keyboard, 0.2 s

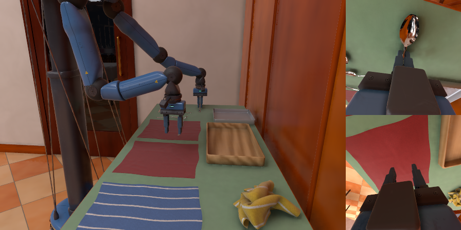R -1 359 971, 0 100 0, 98 0 -22, 45. L 184 446 1691, 0 100 0, 100 0 -10, 8. Base. Camera 468, 0 29 96, 100 1 0

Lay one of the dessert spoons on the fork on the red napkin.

L> r1 x3
